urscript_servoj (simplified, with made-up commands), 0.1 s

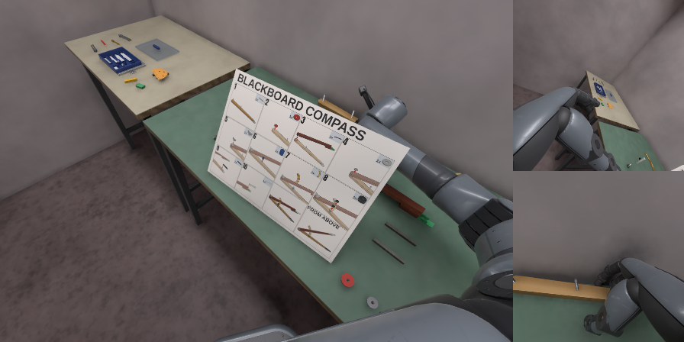R joints 22 54 -26 75 22 -53 109, 680 -509 16, 48 22 -85, 30 -95 -8, 32, tips 17 15 123, 27 83 125, 6 44 75, -13 40 66. L joints -24 40 42 125 -91 53 -128, 454 348 302, 53 -80 -29, -82 -57 7, 96, tips 17 13 122, 29 -106 123, 6 -107 125, -18 -107 121. Torso joints 618. Base. Head -13 51. Camera 123 -14 567, 61 -14 -78, -22 -98 0
right: servoj([0.3911, 0.9352, -0.4574, 1.3155, 0.3852, -0.9323, 1.8948])
right: rq_move(169)
right: set_thumb([0.017, 0.015, 0.123])
right: set_index([0.027, 0.083, 0.125])
right: set_middle([0.006, 0.044, 0.075])
right: set_ring([-0.013, 0.040, 0.066])
left: servoj([-0.4195, 0.6957, 0.7410, 2.1764, -1.5826, 0.9246, -2.2351])
left: rq_move(0)
left: set_thumb([0.017, 0.013, 0.122])
left: set_index([0.029, -0.106, 0.123])
left: set_middle([0.006, -0.107, 0.125])
left: set_ring([-0.018, -0.107, 0.121])
set_torso([0.618])
set_base([0.000, 0.000, 0.0000])
set_head([-0.2217, 0.8938])

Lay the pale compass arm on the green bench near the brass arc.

right: servoj([0.4014, 0.9366, -0.4562, 1.2937, 0.4141, -0.9253, 1.8722])
right: rq_move(159)
right: set_index([0.028, 0.090, 0.124])
left: servoj([-0.4173, 0.7003, 0.7375, 2.1790, -1.5894, 0.9226, -2.2266])
set_base([0.000, 0.000, 0.0006])
